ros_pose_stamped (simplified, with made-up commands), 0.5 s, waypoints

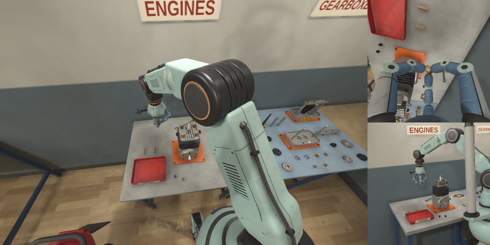R 506 270 215, 0 0 -100, 95 -31 0, 14, tips 0 -16 133, 12 7 133, -13 7 132. Base. Head -8 50. Camera 47 199 744, 64 -9 -77, -14 -99 0
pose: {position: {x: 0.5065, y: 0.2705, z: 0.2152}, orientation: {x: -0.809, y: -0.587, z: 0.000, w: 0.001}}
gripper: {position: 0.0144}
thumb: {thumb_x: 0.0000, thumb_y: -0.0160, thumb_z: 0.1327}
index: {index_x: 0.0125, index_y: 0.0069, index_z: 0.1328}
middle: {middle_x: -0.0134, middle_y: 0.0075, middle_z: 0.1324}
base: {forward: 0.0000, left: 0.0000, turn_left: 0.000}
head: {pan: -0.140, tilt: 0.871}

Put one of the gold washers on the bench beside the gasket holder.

pose: {position: {x: 0.5250, y: 0.3069, z: 0.0507}, orientation: {x: -0.809, y: -0.588, z: -0.004, w: 0.002}}
gripper: {position: 0.0000}
thumb: {thumb_x: 0.0000, thumb_y: -0.0085, thumb_z: 0.1277}
index: {index_x: 0.0020, index_y: 0.0009, index_z: 0.1249}
middle: {middle_x: -0.0039, middle_y: 0.0020, middle_z: 0.1259}
base: {forward: 0.0001, left: -0.0001, turn_left: 0.000}
